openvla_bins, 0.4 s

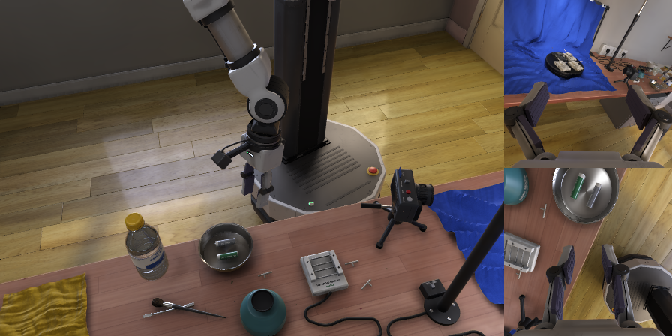R 6 53 842, -10 79 60, -62 -52 58, 36. L 768 -367 1002, -23 76 -61, -93 -35 -7, 96. Camera 1473, -4 -69 -72

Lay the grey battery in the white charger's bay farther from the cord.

100 157 132 113 167 171 88 128 128 128 128 128 128 255
